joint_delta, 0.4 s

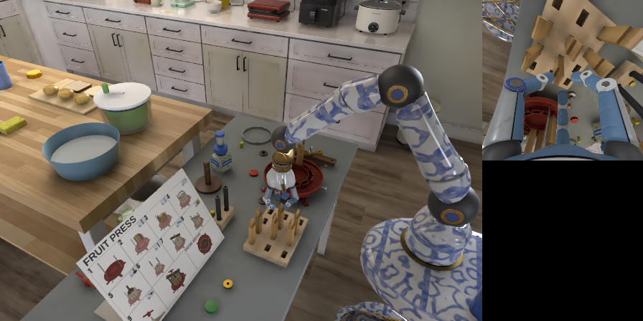R joints 0 29 4 106 -2 45 5, 510 24 913, 0 0 -100, 100 0 0, 31, tips 0 -24 146, 21 12 147, -20 12 146. Torso joints 534. Base. Camera 234 786 1703, 38 -70 -61, -88 -47 -1

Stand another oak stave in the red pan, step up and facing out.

R499515499505499479501501t500499500i500500500m500500500 B500500500
